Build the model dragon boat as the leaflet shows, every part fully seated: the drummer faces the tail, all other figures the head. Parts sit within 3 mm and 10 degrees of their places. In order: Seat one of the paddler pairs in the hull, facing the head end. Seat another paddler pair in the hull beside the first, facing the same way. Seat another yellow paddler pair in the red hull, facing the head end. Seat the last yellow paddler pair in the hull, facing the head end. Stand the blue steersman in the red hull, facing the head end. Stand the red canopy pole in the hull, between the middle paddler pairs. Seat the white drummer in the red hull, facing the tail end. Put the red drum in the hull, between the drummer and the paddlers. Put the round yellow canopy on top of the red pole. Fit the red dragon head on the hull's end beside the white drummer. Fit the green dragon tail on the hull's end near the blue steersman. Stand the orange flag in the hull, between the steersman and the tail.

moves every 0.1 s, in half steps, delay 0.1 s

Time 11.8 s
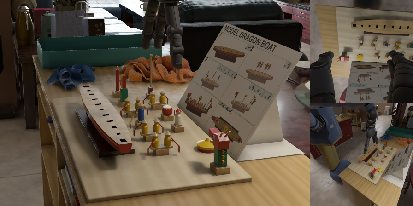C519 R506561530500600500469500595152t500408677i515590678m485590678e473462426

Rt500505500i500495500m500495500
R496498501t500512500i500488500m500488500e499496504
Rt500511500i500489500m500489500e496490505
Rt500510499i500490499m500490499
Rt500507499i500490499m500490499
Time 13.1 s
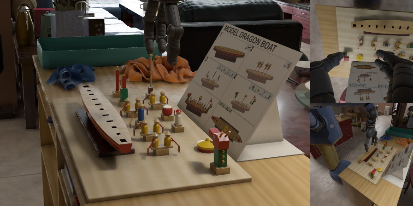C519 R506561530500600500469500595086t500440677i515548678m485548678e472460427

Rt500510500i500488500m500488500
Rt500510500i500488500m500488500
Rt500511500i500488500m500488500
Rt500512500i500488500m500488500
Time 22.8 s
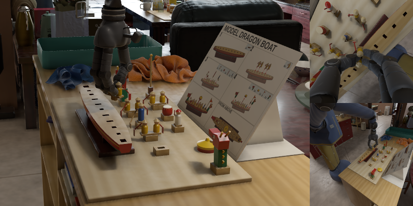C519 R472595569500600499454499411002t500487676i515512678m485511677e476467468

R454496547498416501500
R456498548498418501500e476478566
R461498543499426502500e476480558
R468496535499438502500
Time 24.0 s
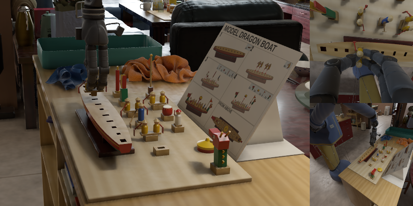C519 R459598582501600496534496406002t500487676i515512678m485511677e469462487

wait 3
R499500502502498499500
R499502502503496497500
R499506502504496495500
R499508502503498497500
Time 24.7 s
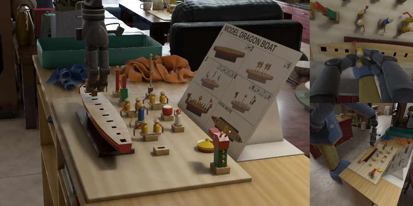C519 R460598583502600498536497407002t500487676i515512678m485511677e469462487

R498508499
R498508499
R498508499
R496508499
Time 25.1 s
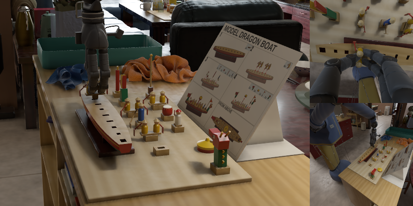C519 R460601583503600499537498407002t500487676i515512678m485511677e470464487

R496508499
R498494501
hold
hold
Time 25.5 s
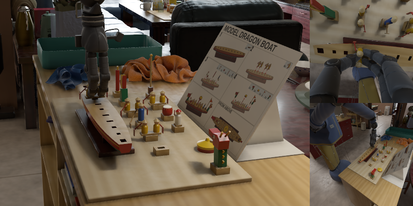C519 R460601583503600499537498407002t500487676i515512678m485511677e470464487

hold
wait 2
R498498499
R498502499
R498504499
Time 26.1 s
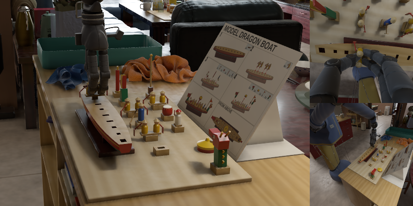C519 R460601583503600499537498407002t500487676i515512678m485511677e470464487

R498506499
R498506501
R498506501
R498504501
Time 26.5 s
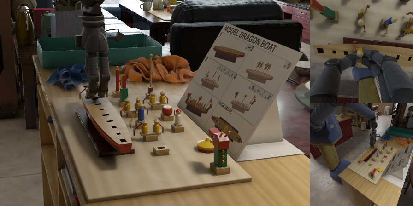C519 R460603583503600499537498407002t500487676i515512678m485511677e470465488

R498504499
R498504499
hold
R498498499
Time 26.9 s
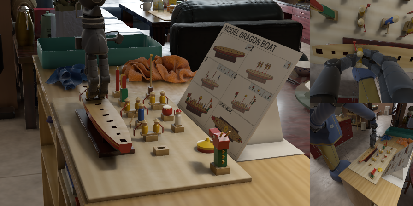C519 R460604583503600499537498407002t500487676i515512678m485511677e471466488

hold
R498498501
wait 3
R498496499t500506497i500495498m500495498
Rt500501500i500499500m500499500
Rt500499500i500502500m500502500
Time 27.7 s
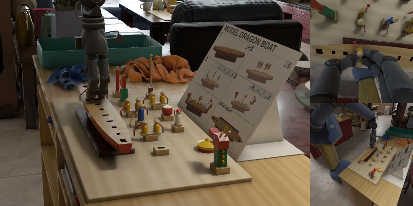C519 R460604583503600499536498407002t500486676i515512678m485511677e471466487

R498496501t500497500i500503500m500503500
Rt500496500i500504500m500504500
Ri500503500
Rt500498500
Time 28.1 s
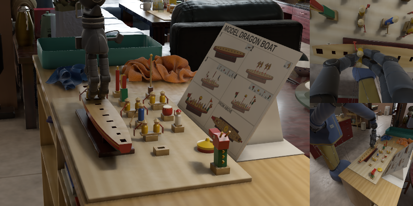C519 R460603583503600499537498407010t500483676i515516678m485514678e470465488

hold
Rt500497500i500504500m500505500
R496488499t500496500i500505500m500506500
R496478501
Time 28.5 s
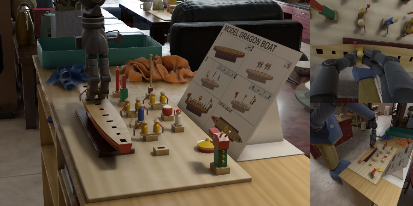C519 R460603583503600499537498407017t500479676i515519678m485519678e470465487

R498456501t500498500
R499440502
R511444507
R524462517
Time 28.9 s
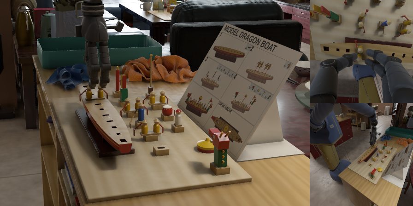C519 R461593583503600499537498407021t500478676i515521678m485521678e468460485

R549482534498502501500
R572494549498504501500
R589500560498506499500e507546550
R598498564e504550559
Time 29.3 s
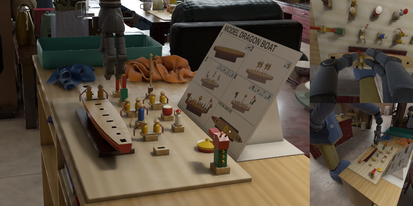C519 R476591593502600497534497406021t500478676i515522678m485521678e468464492

R602500565498504499500e492542573
R601500563498504499500e483540583
R586514557501504498500e485546579
R570534546501504498500
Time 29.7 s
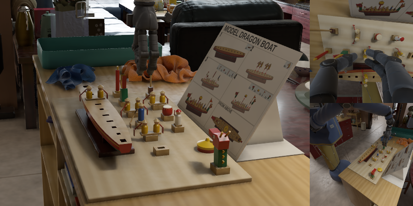C519 R497592606500600496531496405021t500478676i515522678m485521678e465472508

R545552531
R524562517e515574529
R509548505501500496500e518560511
R501528498e511536507
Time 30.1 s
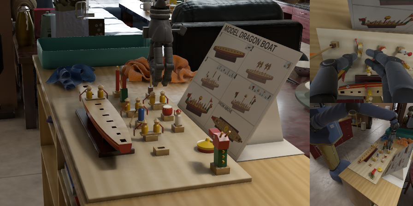C519 R504604611500600496530496405021t500477676i515522678m485521678e467484514

R496508501
hold
hold
hold
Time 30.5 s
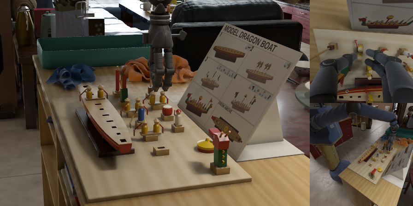C519 R504605611501600496531496405021t500477676i515522678m485521678e467485514

hold
hold
R496504499
R499514498t500503499i500497499m500498499
R499532498t500499500i500499500m500501500
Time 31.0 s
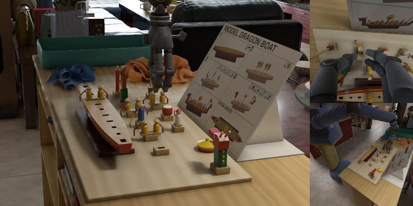C519 R504607611501600496531496405020t500478676i515521678m485521678e467486514

R498542499t500504499i500496499m500497499
R498536499t500509497i500493498m500493498
R498522499t500512496i500491497m500490498
Rt500497501i500503501m500502501
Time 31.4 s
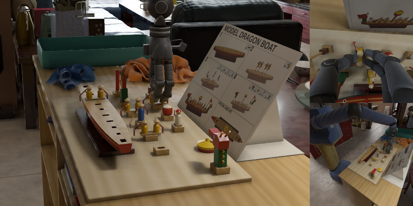C519 R504615611501600496530496405006t500486674i515515676m485515676e469491515

Rt500492503m500505502
Rt500490504i500506502m500506502
R498498501t500496502
Rt500504500i500496500m500497500
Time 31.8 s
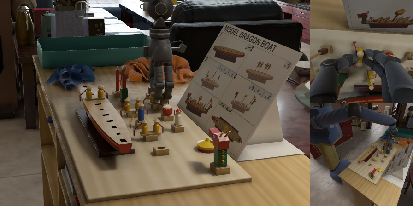C519 R504615611501600496530496405020t500477677i515520678m485520678e469491515

Rt500507499m500495500
Ri500495500
Rt500505500i500495500m500495500
Rt500505500i500495500m500495500
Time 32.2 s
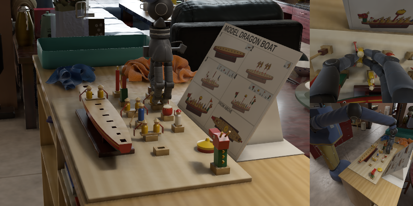C519 R504615611501600496530496405008t500484676i515515678m485515678e469491515

Rt500502500i500495500m500495500
Ri500499500m500499500
Rt500506497i500496498m500497498
Rt500511495i500492496m500494497
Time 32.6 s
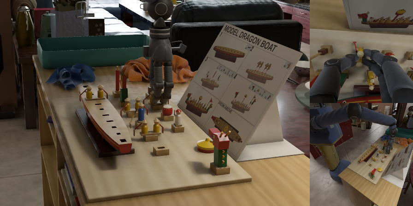C519 R504615611501600496530496405005t500485677i515514679m485512678e469491515

Rt500514494i500489495m500491496
R496496499t500509497i500493497m500494498
R496490499t500508497
R498480499
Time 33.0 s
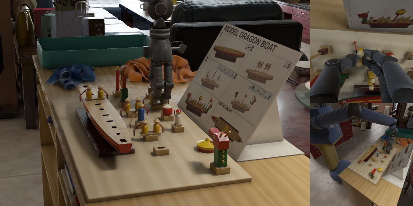C519 R504615611501600496531496405003t500487676i515513678m485511677e469491515

R496454499
R492428498
R483408487
R468402473
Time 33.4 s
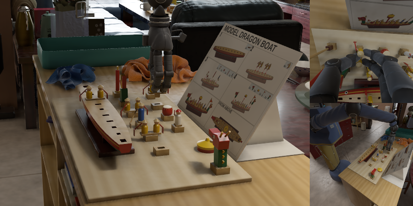C519 R503602609501600496530496405003t500487676i515513678m485511678e468482511

R447416452t500509496i500492497
R427438434498498501500t500510496i500491497m500493497
R414466422498496501500t500511495i500490496m500492497e516462419
R407486416499496502500t500512495e518474418
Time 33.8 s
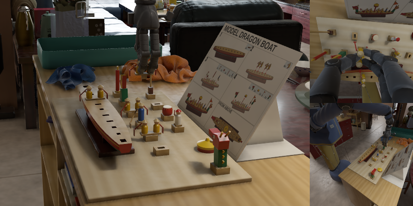C519 R489588597502600496532496405002t500487676i515513678m485511677e470470495

R404496413i500489496m500491497e520486418
R407498416499498504500e519492424
R415504425499496504500
R426512438
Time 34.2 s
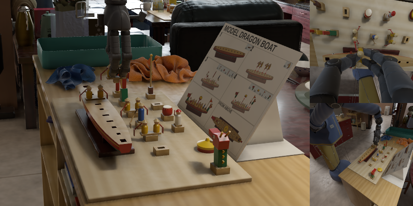C519 R471588579502600497534497406002t500487676i515513678m485511678e474466478

R447532458
R470548475
R487544488t500510496i500491497m500493497
R495526496t500508496i500493497m500495497
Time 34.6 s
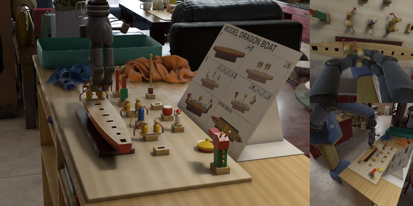C519 R464597572501600497535496406002t500487676i515513678m485511678e476471474

R496510499
hold
Rt500508497m500494498
hold
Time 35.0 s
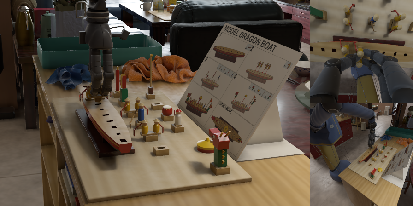C519 R463598572501600497534497406002t500487676i515513678m485511677e477472474

hold
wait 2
R498498501501496498500
R498502501501492496500
R498506501501492496500
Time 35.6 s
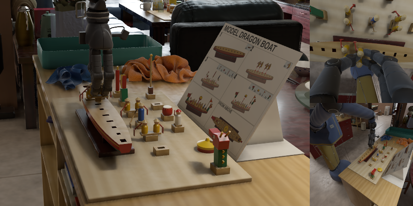C519 R464599572502600497537496407002t500487676i515513678m485511677e477472475

R496508501
R496508499
R498506499e500502508
R498506499e500502508
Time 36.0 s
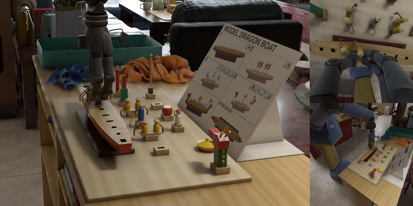C519 R464601572503600497539496408002t500487676i515513678m485511677e477472475

R498506501e502510507
R496508499
R498508499
R498508501
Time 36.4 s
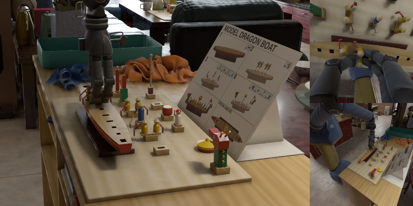C519 R464603572503600497539496408002t500487676i515513678m485511677e477473476

R496508501
R498498501
R498496499t500509496i500491497m500493497
hold
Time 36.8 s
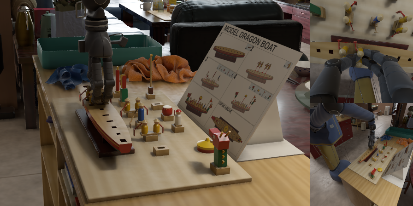C519 R464603572503600497539496408002t500487676i515513678m485511677e477474476

hold
Rt500510496
hold
Rt500509496i500492497m500494498
R496498501498500499500t500504498i500496499m500497499
R496496501t500499500i500501500m500501500
Rt500498500i500502500m500502500
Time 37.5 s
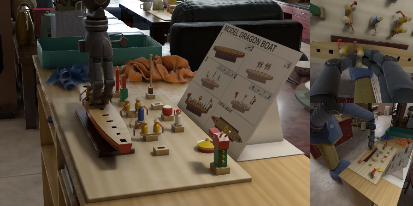C519 R463603572503600497539496408003t500487676i515513678m485511678e477474477

Rt500497500i500503500m500503500
Rt500496500i500504500m500504500
hold
Rt500499500i500500499m500501500
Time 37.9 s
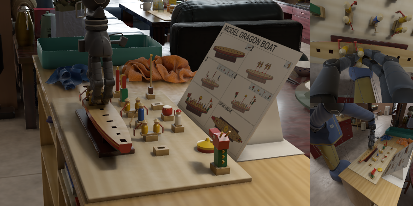C519 R463603572503600496539496408010t500483676i515517678m485515678e477473477

R498492499t500495500i500504500m500505500
R498484499m500505500
R498464499502500501500m500505500
R498444501
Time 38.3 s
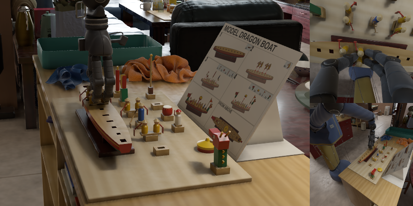C519 R464601572503600497539496408019t500478676i515520678m485520678e477472475

R499442502500506500500
R501454504500516500500
R504474509500532500500
R509488513501548498500e503508505
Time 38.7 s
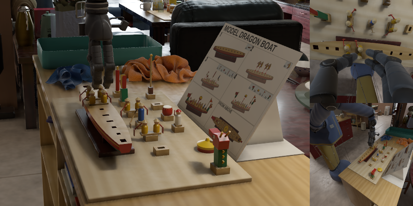C519 R464591573502600497531497405021t500478676i515521678m485521678e476468473

R512496516502562499500e506516508
R514498518502574499500e509522505
R516498519502578499500e511528507
R516498519502580499500e508522508
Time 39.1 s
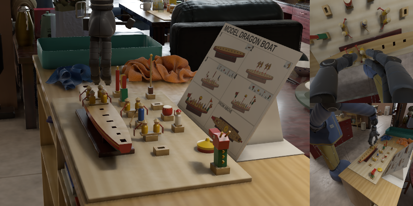C519 R467590576502600498483498402021t500478676i515521678m485521678e477472475

R516498519502580499500e497496512
R516498519502580499500e496498513
R513496520502580499500e504514509
R516498519502580501500e511528507
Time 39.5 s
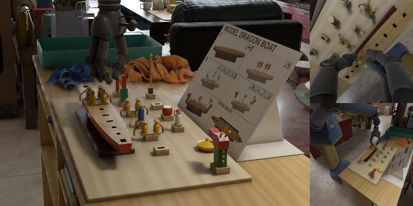C519 R471590581501600499430500428021t500478676i515521678m485521678e477472477

R517498519502578501500e504516509
R517496519502578501500e496498513
R513496520502580501500e498502514
R513494520502580501500
